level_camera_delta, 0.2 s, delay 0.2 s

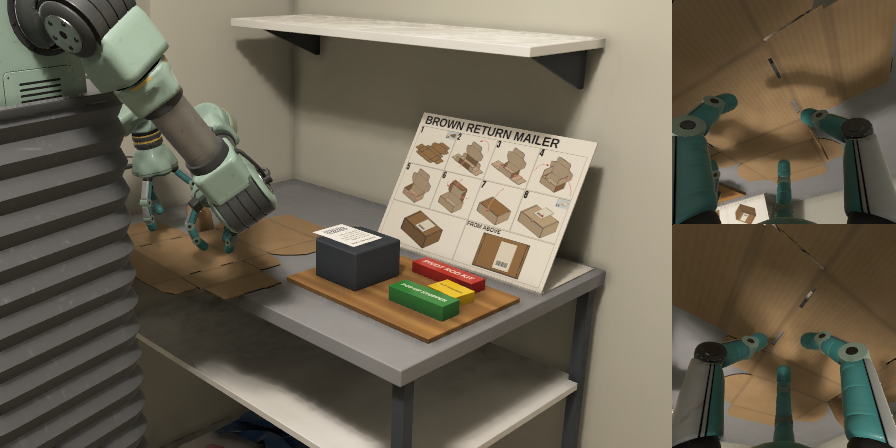R -227 539 1517, 1 100 9, -68 -6 73, 44, tips 0 -30 146, 26 15 147, -26 15 146. L -358 518 1653, 16 98 10, -68 4 73, 92, tips 0 30 147, 57 -33 147, -57 -33 147. Base. Camera 592, 0 31 95, 100 -1 0

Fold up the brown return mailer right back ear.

R584493512509500499501t500500500i501500500m500500500 L466525460500500507480t500505499i483509500m516509500 B500500500
